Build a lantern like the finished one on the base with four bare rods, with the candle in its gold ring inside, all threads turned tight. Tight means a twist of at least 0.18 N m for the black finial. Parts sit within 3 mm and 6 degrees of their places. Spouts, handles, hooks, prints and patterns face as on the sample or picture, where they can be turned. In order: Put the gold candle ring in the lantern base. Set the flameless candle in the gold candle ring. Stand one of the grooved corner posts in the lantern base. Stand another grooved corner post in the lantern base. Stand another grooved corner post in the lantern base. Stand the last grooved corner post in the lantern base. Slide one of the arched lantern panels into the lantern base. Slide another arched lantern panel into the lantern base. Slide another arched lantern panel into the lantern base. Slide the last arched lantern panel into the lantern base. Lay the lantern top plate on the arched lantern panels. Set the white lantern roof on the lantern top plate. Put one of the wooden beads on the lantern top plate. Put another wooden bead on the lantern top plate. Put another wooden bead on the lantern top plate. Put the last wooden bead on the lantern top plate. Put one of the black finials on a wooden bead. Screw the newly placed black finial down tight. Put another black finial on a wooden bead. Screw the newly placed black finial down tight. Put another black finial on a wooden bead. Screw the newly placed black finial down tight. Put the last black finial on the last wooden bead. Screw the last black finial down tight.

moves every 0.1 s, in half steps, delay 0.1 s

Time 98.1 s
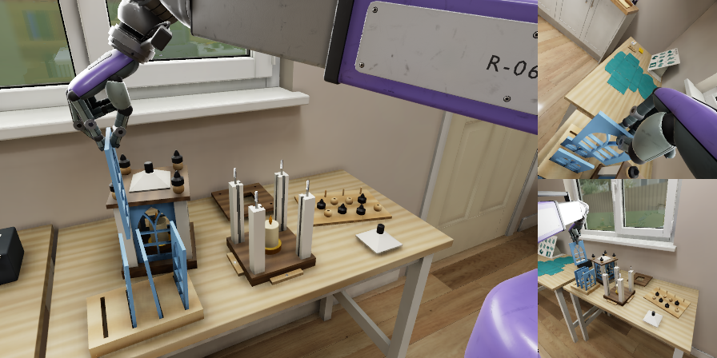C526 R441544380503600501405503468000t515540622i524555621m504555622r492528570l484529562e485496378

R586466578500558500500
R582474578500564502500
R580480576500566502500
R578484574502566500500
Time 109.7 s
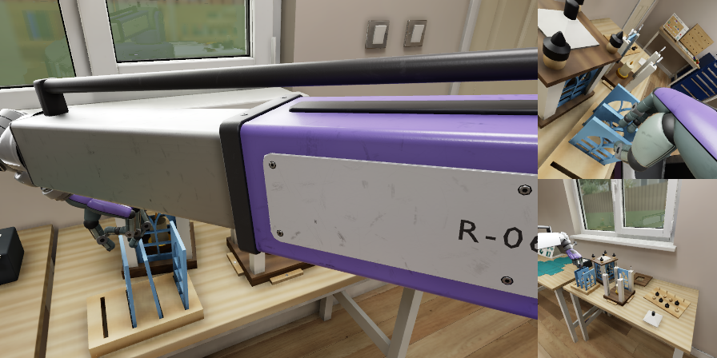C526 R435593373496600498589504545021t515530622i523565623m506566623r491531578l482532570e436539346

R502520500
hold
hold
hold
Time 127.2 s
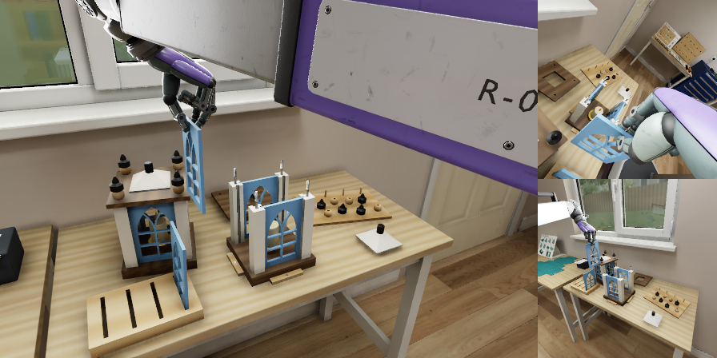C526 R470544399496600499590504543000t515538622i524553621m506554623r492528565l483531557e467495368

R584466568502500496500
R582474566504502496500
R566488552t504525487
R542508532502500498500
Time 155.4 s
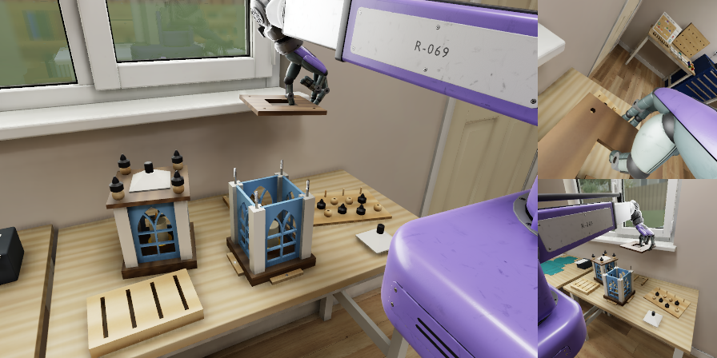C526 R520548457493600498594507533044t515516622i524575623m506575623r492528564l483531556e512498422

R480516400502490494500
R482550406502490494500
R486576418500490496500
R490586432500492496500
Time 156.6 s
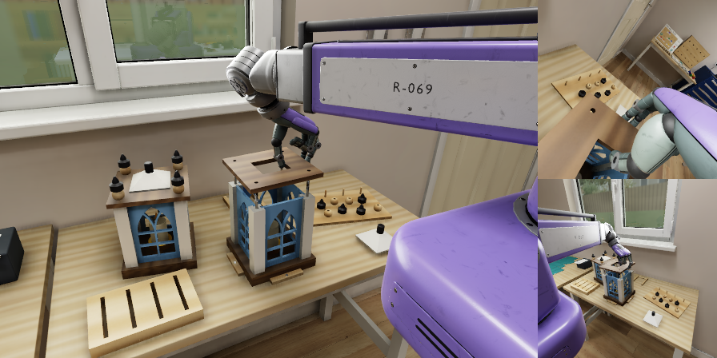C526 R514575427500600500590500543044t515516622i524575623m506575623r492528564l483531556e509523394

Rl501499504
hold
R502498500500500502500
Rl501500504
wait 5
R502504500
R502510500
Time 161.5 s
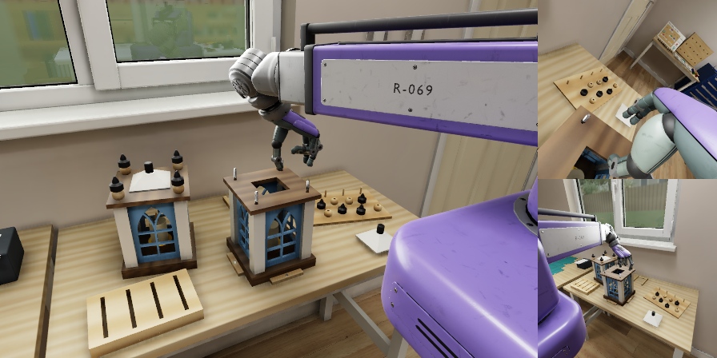C526 R514577427498600500590502543058t515510622i523585623m506581622r491531578l482532570e510524394

Rt500484499i494513496m500469472
Rm501483481
hold
Rm501496493
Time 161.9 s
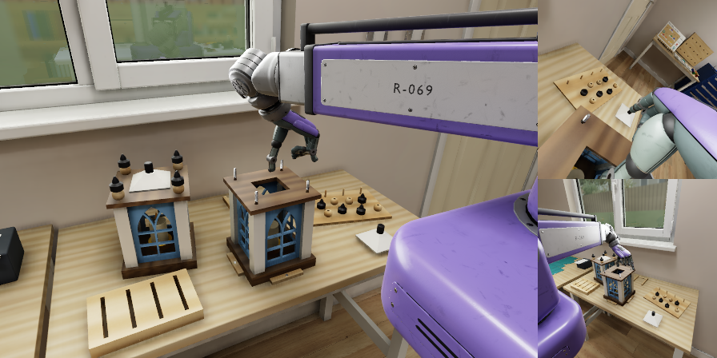C526 R514577427498600500590502543066t514491622i516602619m506540594r491531578l482532570e510524394

hold
R508496504
R520492514500498500500
R538494530
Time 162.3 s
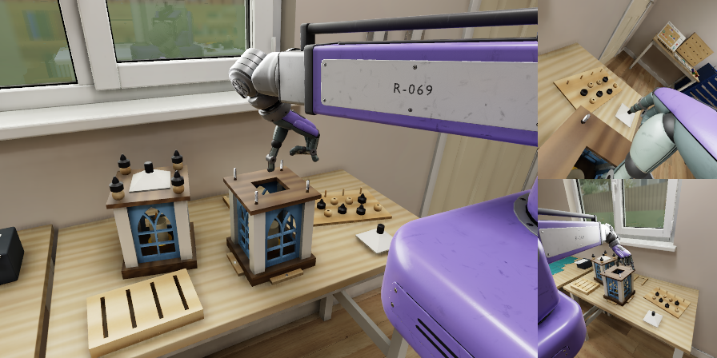C526 R515577428498600500590502543065t514490622i515603619m506536587r491531578l482532570e511524395

R560504546500496500500
R576518560500494500500
R586528568500492500500
R588536572500492500500
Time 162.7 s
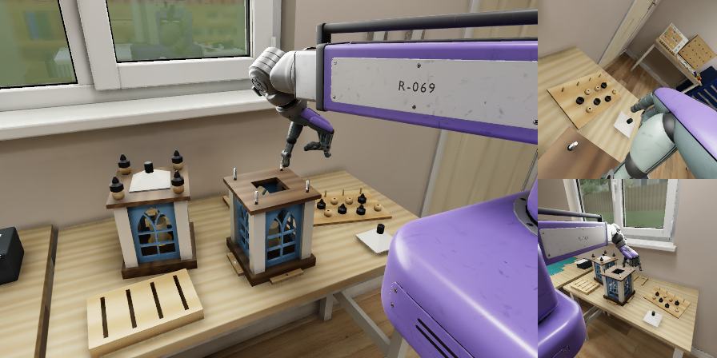C526 R526579437498600500589502546065t514490622i515603619m507536587r491531578l482532570e522526403

R588538570502492498500
R588540570502492498500
R588544570502490498500
R584546570502490498500
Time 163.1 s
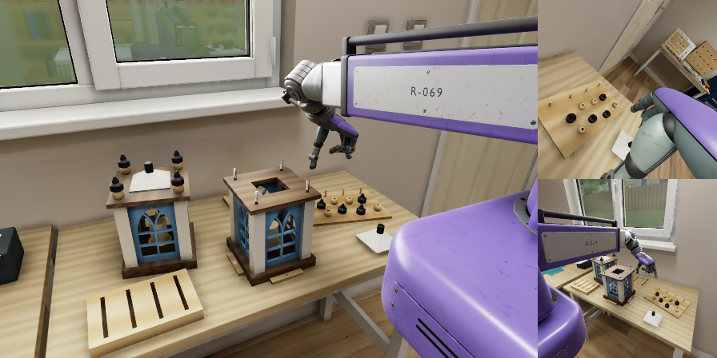C526 R541585450498600499586502550065t514490622i515603619m507536587r491531578l482532570e532531411

R584550568502492498500
R582552566502494498500
R576554560502494500500
R562548548502494500500
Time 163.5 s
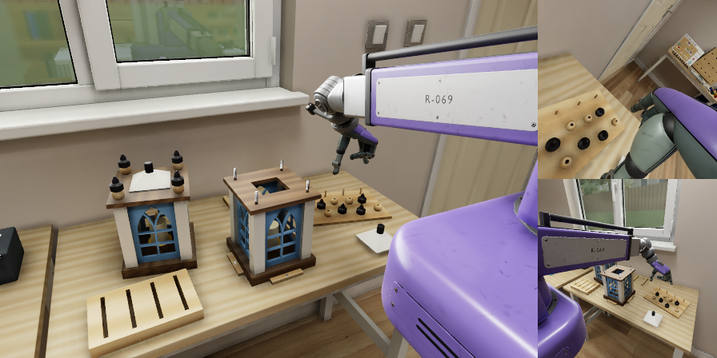C526 R559596465499600499583501555065t514490622i515603619m507536587r491531578l482532570e549541425

R542542532
R524530518
hold
hold
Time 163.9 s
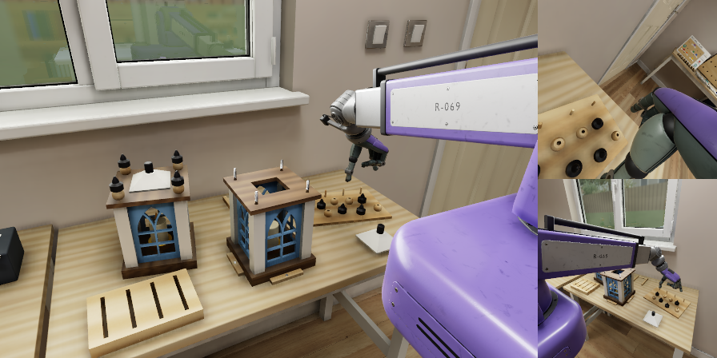C526 R567604471499600500582501557065t514490622i515603619m507536587r491531578l482532570e554547429

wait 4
R500500498
hold
hold
R500498500
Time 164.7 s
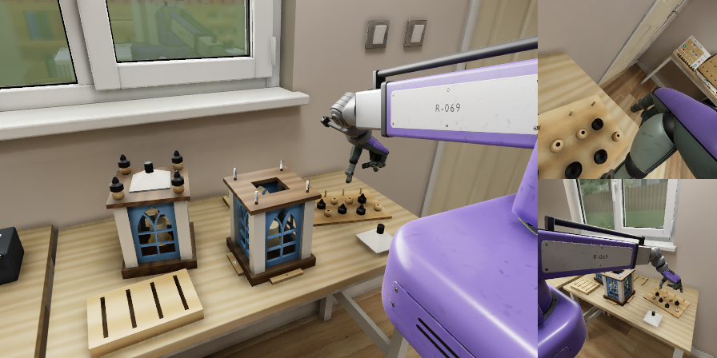C526 R567604471499600500582501557065t514490622i515603619m507536587r491531578l482532570e553547428

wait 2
B494504500
B483511500
B470520500
B460526500
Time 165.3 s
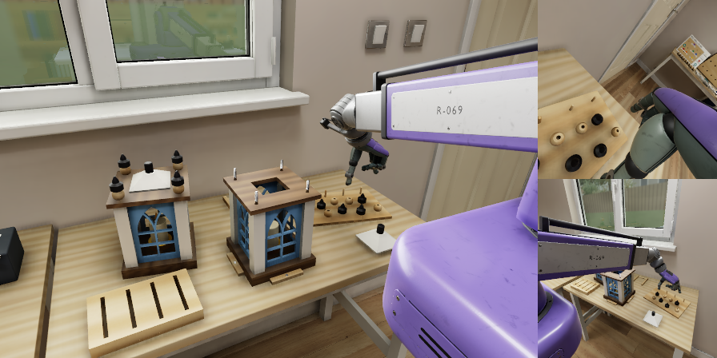C526 R566605466499600500582501557065t514490622i515603619m507536587r491531578l482532570e553547425

B453531500
B449533499
B449533499
B452531500
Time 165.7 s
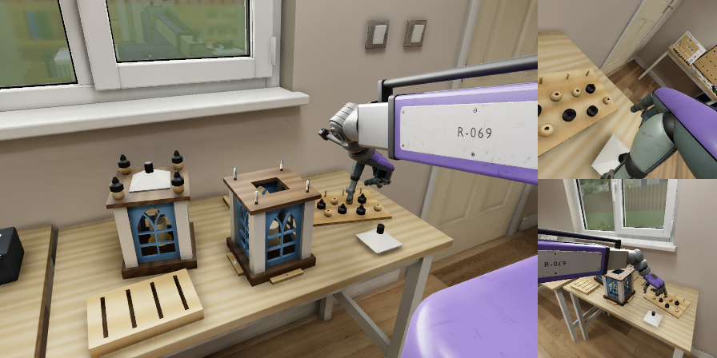C526 R561604438499600500582501557065t514490622i515603619m507536587r491531578l482532570e547547396

B459527500
B467522500
B479514500
hold
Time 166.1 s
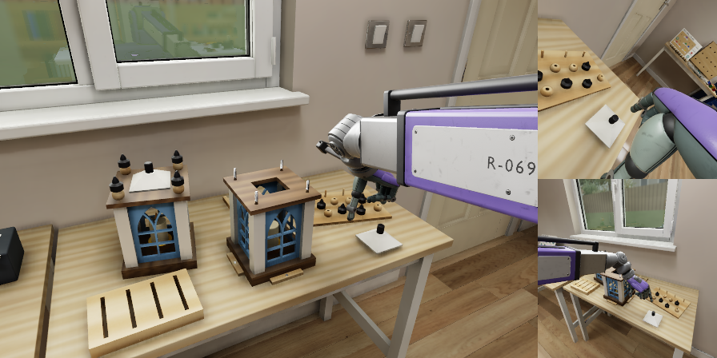C526 R558604421499600501582500557065t514490622i515603619m507536587r491531578l482532570e544547379

hold
hold
hold
hold
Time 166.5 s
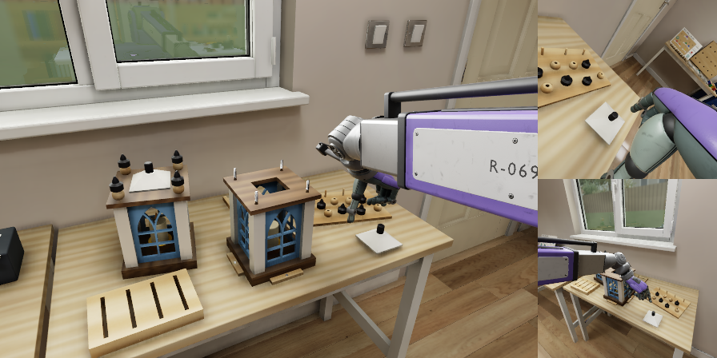C526 R558604422499600500582501557065t514490622i515603619m507536587r491531578l482532570e544547379

hold
hold
R512504508t500502500i500499500
R524510518500498500500t501506500i500496501
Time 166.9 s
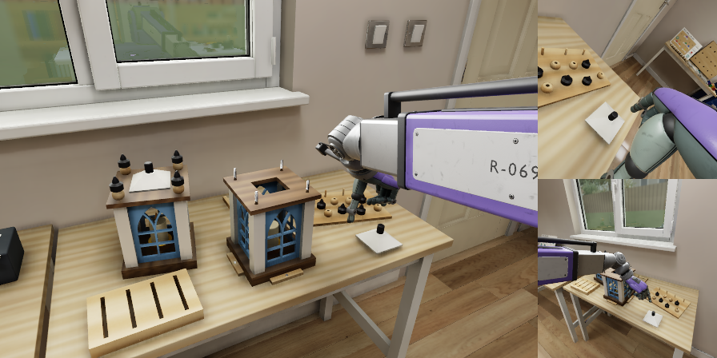C526 R558604422499600500582501557065t514490622i515603619m507536587r491531578l482532570e544547379

R538522532t501509500i500493502
R548532542500496500500t500510500i500491502
R554542546500496498500t500510500i500494502
R550546542500496498500t500511500i500495501
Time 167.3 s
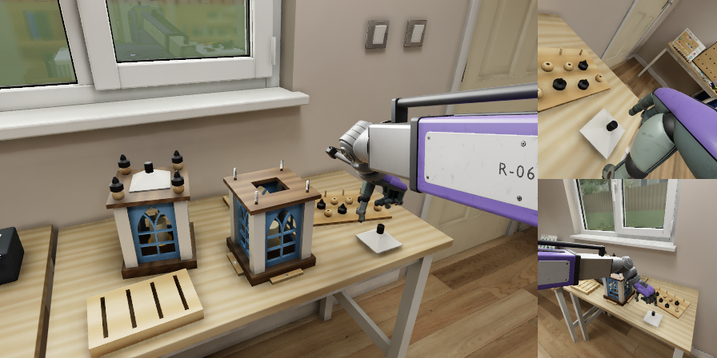C526 R566610428499600500581501559050t515500622i515594621m507536587r491531578l482532570e550551385

R534544528502496498500t500511500i500495501
R520536514t500509500i500493501
R508520504t500506500i500493501
Rt500504500i500491501
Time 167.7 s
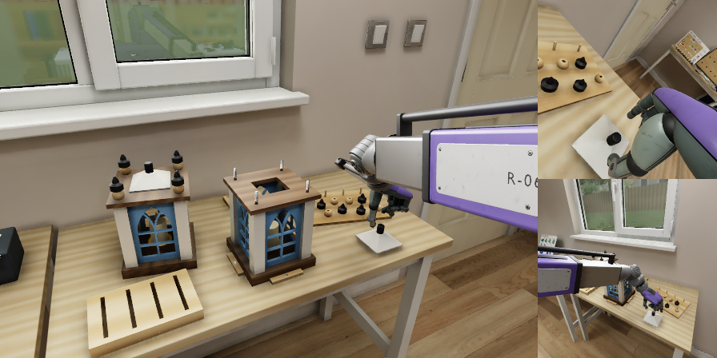C526 R572618434500600500580500561033t515513622i516586622m507536587r491531578l482532570e556559391

Rt500504500i500490501
Rt500504500
Rt500505500i500495500
Rt500506500i500495500
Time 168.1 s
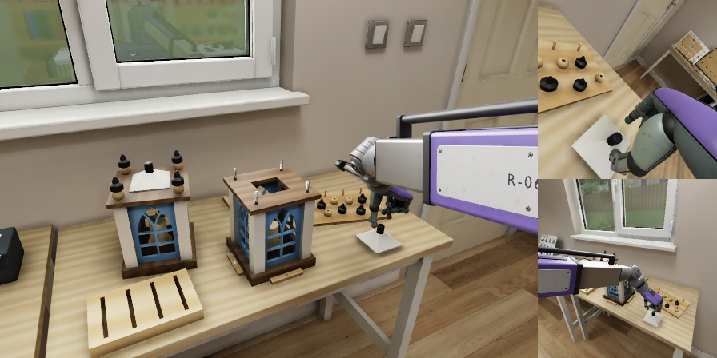C526 R572618434500600500580500560023t515519622i516576623m507536587r491531578l482532570e555560391

Ri500495500
Rt500498499i500492499m500500499r500500499
Rt500501500i500498500r499500500
R502504500r499500500
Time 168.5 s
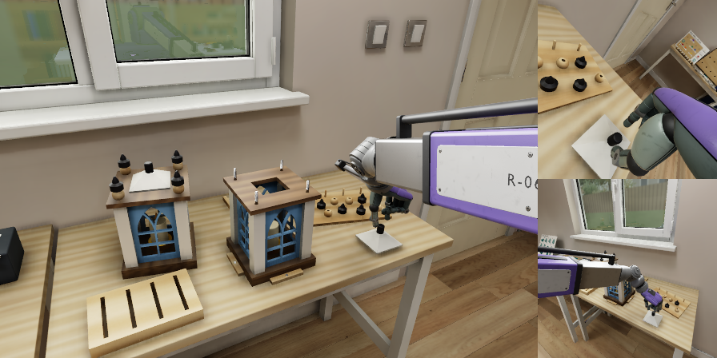C526 R572618434500600500580500560017t515521622i516569623m507536586r491531578l482532570e555560391

R502508500r500501500
Rr501500500
Rm500500501
hold
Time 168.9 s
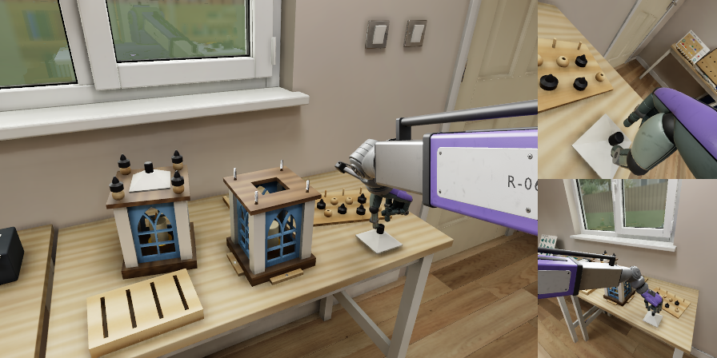C526 R572619434500600500580500560016t515523622i516571623m507536587r492531578l482532570e556561391

hold
R500512498t500502500i500494500
R500524498t500505500i500491499
R500524500
R500516500t499505500i500495499
Rt500505500i501495499
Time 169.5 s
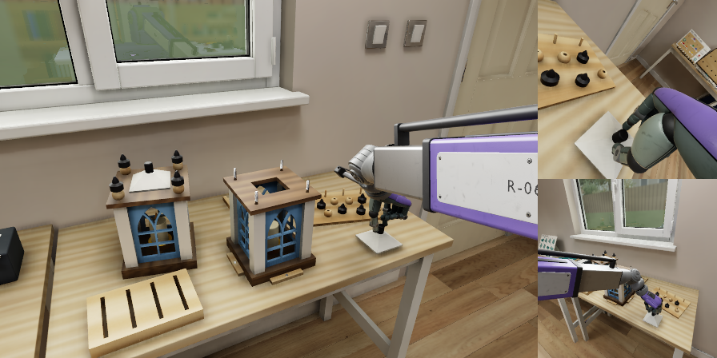C526 R572623434500600500580500560008t515527622i516563622m507536587r492531578l482532570e555564391

R502502498t500505500
Rt500505500i499507501
Rt500504498i499503500m500500499r500500499
Rt501509496i501496499m500498496r500499496l501500497
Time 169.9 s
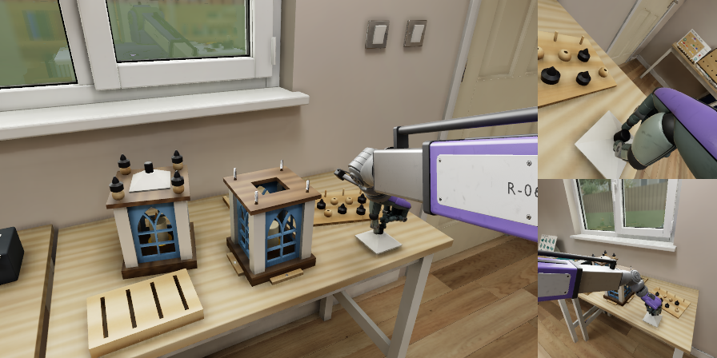C526 R572624434500600500580500560003t515531622i516562622m507536587r492531578l482532570e555565391

Rt501513495i502487497l502499496
Rm500498496r500499496
Rm500498496r500499496l502500496
Rt501510497m500498496r500499496l501499496
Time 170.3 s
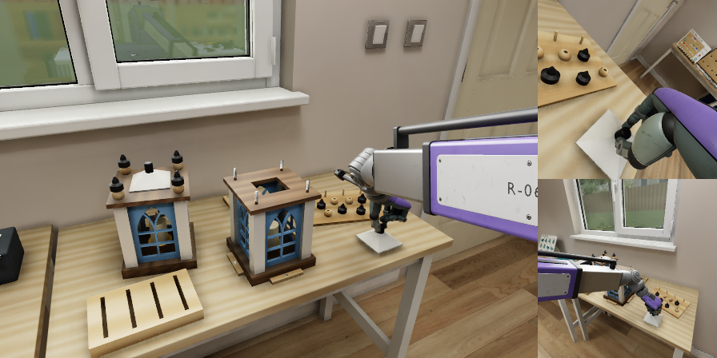C526 R572624434500600500580500560000t515535621i516563622m507534583r492530574l483531566e556565391

R500488500m500499496r500499496l501499496
R500472500m500499496r500499496l501499496
R498444498m500499496r500499496
R492416496m500499496r500499496l501500498
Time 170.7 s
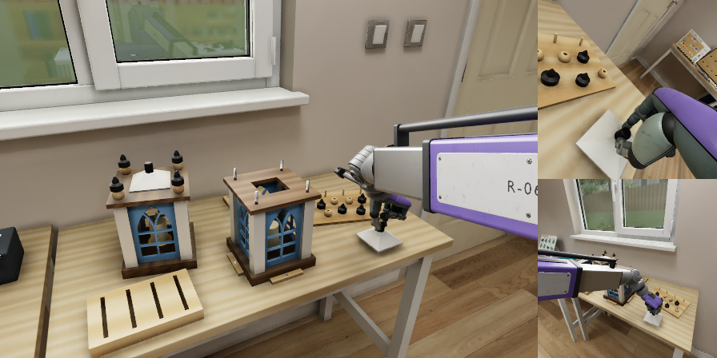C526 R572622434500600500580500560000t515535621i516563622m507533578r492529570l484530561e555563391

R484396496m500499496r500499496l500501498
R472388494
R458386492m500500497r500500497l500501499
R446390488500502500500
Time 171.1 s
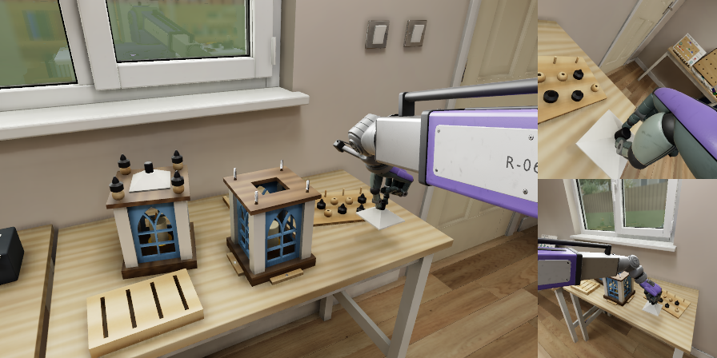C526 R568601433500600500580499560000t515535621i516563622m507532573r492528566l483531558e551542389

R436396488
R426404486t502511496m500501498r499501497
R416410484
R410418482
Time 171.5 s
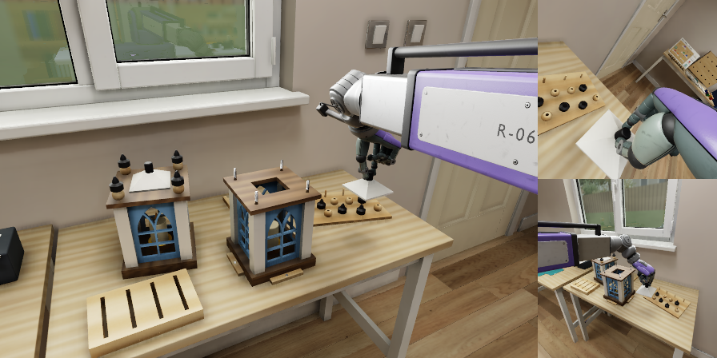C526 R554581431501600501580499560000t515535621i516563622m507533571r492529565l483531557e539526386

R404428480500502500500
R398438480
R392446480
R390456478
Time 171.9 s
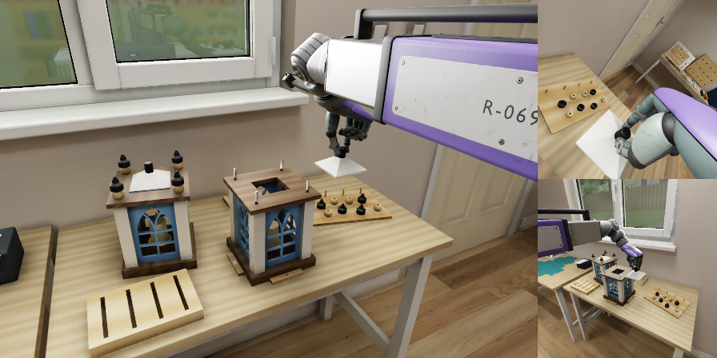C526 R535567427501600501581499559000t516535621i516563622m507533570r492529564l483531557e522516384

R386470478500500500500
R384486478
R390510480
R408538482498502500500
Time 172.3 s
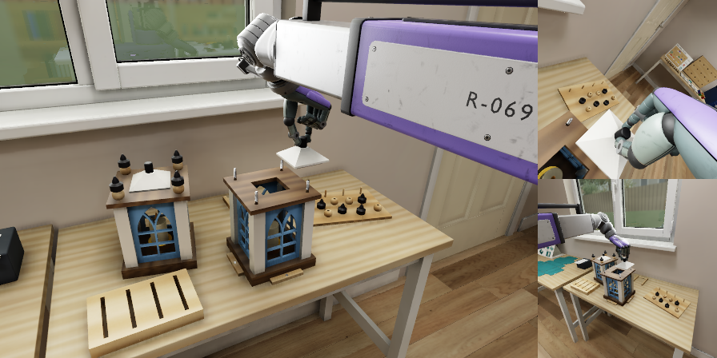C526 R512562423502600501581498559000t516535621i516563622m507533570r492529564l483531557e502513381

R436554486
R470556492
R494538498
R502518498
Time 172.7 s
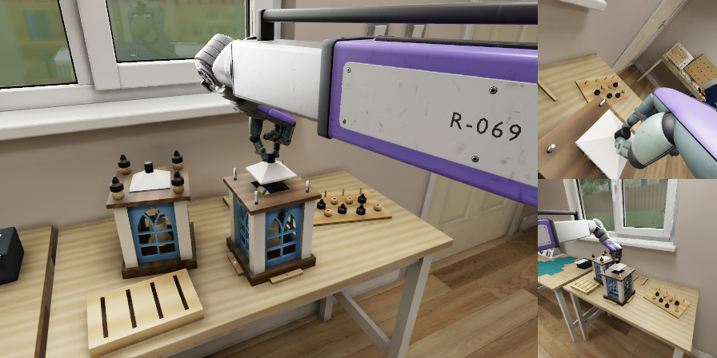C526 R500572420502600500582498558000t516535621i516563622m507533570r492529564l483531557e494522381

R502502500
hold
hold
hold
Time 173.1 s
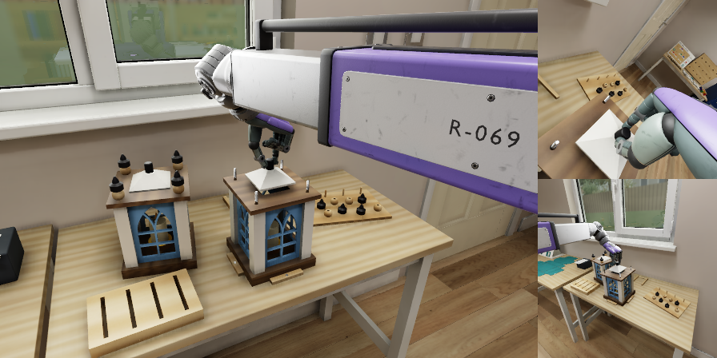C526 R500574420502600500582498558000t516535621i516563622m507533570r492529564l483531557e494522381

hold
R504496498
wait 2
R504498500
hold
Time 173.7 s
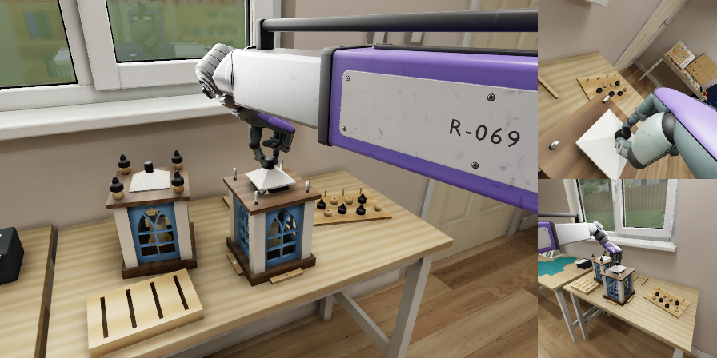C526 R500573420502600500581498558000t516535621i516563622m507533570r492529564l483531557e494522381

hold
R502500500500498502500
R502504500
hold
hold
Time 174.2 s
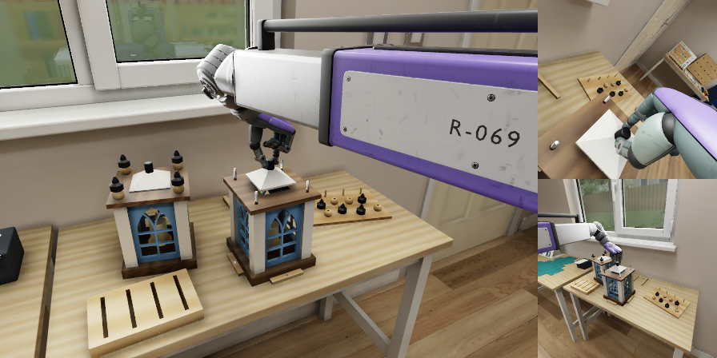C526 R500574421501600500581499559000t516535621i516563622m507533570r492529564l483531557e495523381

hold
R504502498
R504506498
R502510500
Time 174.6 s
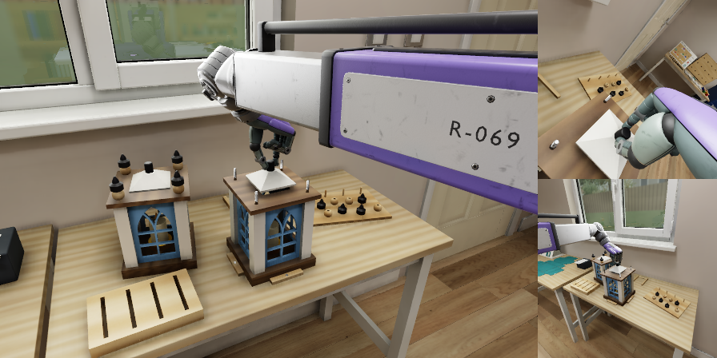C526 R500575421501600500581499559000t516535621i516563622m507533570r492529564l483531557e495523381

R502510500
R502508500
R502506498
R502504498
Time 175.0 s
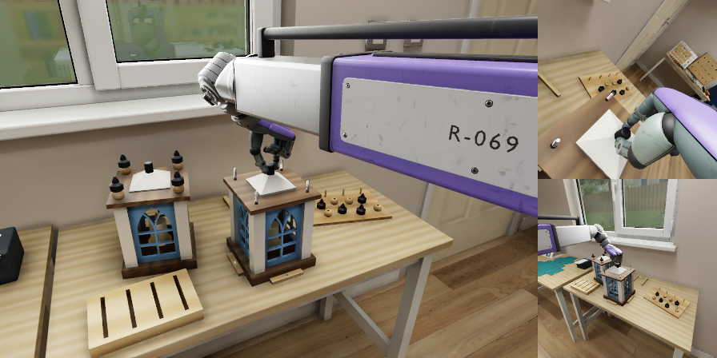C526 R500577421501600500581499559000t516535621i516563622m507533570r492529564l483531557e495525381

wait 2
R502498500t501508497i501492498r500500499l501500500
Rt500503499i500497499l501500500
Rt500499500i500501500r499500500l500500501
R502494500r499500500l500500501
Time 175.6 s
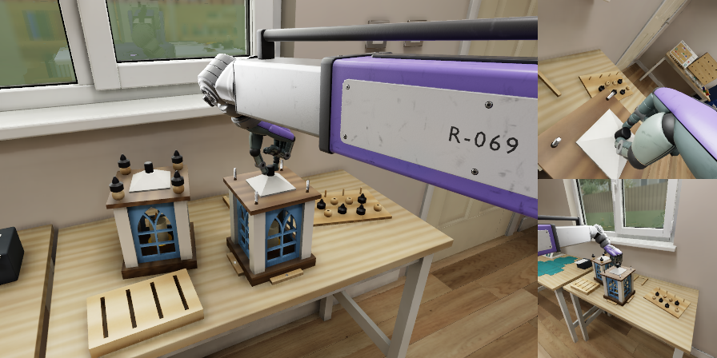C526 R500578421501600500581499559000t515534621i516564622m507533570r492529565l483531557e495526381

R502482500t500499500i500501500r500500499
R506468502t500499500r500500499
R516456514t500497500i500503500
R532456530t500491500i500508500m500500504r500500503l500500504
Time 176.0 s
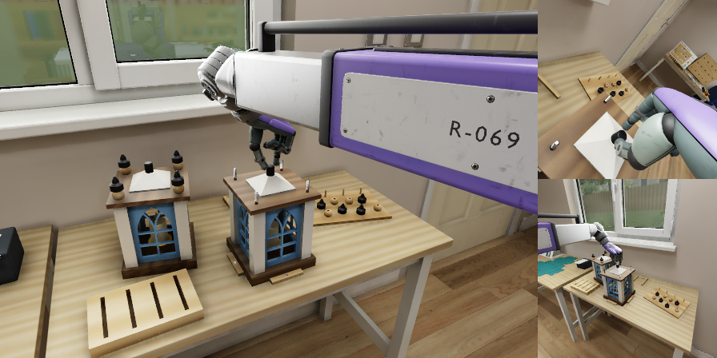C526 R501574421501600500581499559001t515533621i516565622m507533570r492529565l483531557e495523381

R550478556t500489501i500510501m500501506r500501507
R564510574t500491501m500502511r500501505l500501508
R572534582m500502507r500501503l501500507
R572544582500498500500i499500500m499503505r500501503l500500506
